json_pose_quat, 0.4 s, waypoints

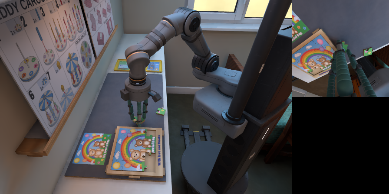R 197 464 52, 0 0 -100, 89 -46 0, 46. Base. Camera -301 779 633, 64 -46 -61, -58 -82 1
{"arm": {"position": [0.197, 0.464, 0.052], "rotation": [0.000, -0.853, -0.522, -0.001], "gripper": 0.046}, "base": [0.000, 0.000, 0.000]}

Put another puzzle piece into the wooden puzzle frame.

{"arm": {"position": [0.129, 0.453, 0.051], "rotation": [0.000, -0.666, -0.746, 0.001], "gripper": 0.036}}
